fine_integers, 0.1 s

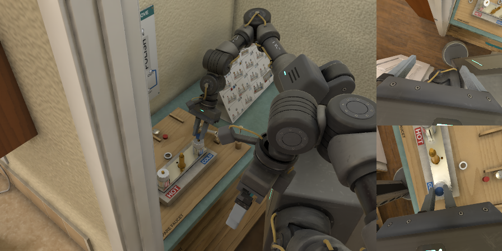R 392 -302 149, 17 33 -93, 90 -45 0, 21. L 196 244 554, 21 2 -98, -36 -93 -10, 110. Base. Camera 217 658 1129, 16 -70 -69, -98 -21 0
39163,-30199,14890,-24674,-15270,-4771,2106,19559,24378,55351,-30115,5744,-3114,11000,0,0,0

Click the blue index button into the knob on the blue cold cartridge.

39170,-30208,14577,-24675,-15263,-4774,1300,19573,24355,55353,-30114,5744,-3114,11000,1,0,3
